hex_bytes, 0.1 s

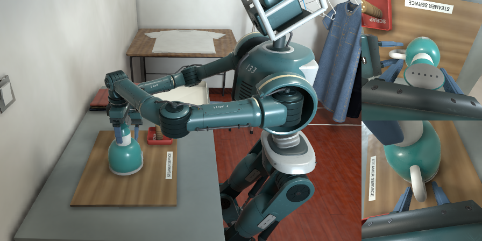R -216 738 1048, 0 79 -61, -100 0 0, 50. L -214 630 958, 0 100 1, -9 1 -100, 89. Base. Camera 794, 0 52 86, 100 0 0

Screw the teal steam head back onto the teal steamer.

8008008008008008008BE7FC7FC7F98008008002E9800800800
